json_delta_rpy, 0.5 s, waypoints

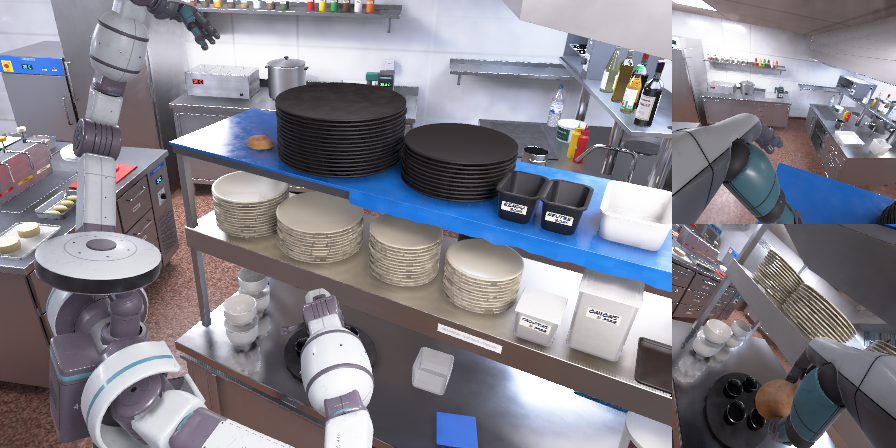R 529 -116 365, 29 19 -94, 45 84 31, 30, tips 21 23 153, 22 93 154, 8 55 88. L 553 531 1022, 51 -37 -78, -59 -81 -1, 119, tips 21 14 152, 30 -130 154, 6 -130 154. Camera -107 -1055 1327, 51 70 -49, 81 -58 1

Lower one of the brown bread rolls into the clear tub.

{"right": {"position": {"x": 50.3, "y": -60.0, "z": -105.3}, "rotation": {"roll": -0.7, "pitch": -3.5, "yaw": -2.2}, "grip": 0.24, "thumb": {"thumb_x": 0.0, "thumb_y": 0.5, "thumb_z": 0.3}, "index": {"index_x": -0.2, "index_y": -0.3, "index_z": 0.3}, "middle": {"middle_x": 0.0, "middle_y": 0.0, "middle_z": 0.5}}, "left": {"position": {"x": 0.1, "y": -0.1, "z": -0.1}}}
